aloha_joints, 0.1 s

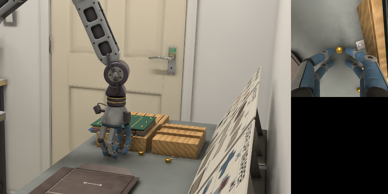R joints 76 44 112 0 24 -56, 380 -501 842, 0 0 -100, 94 -34 0, 29, tips 18 -22 147, 18 22 147, -18 22 147, -18 -22 147. Torso joints 461. Camera -889 -939 1304, 94 26 -21, 27 -96 4
[1.329, 0.765, 1.947, -0.004, 0.427, -0.983, 0.23, 0.018, -0.022, 0.147, 0.018, 0.022, 0.147, -0.018, 0.022, 0.147, -0.018, -0.022, 0.147, 0.461]

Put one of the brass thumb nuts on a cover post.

[1.329, 0.777, 1.946, -0.005, 0.416, -0.982, 0.23, 0.018, -0.022, 0.147, 0.018, 0.022, 0.147, -0.018, 0.022, 0.147, -0.018, -0.022, 0.147, 0.461]
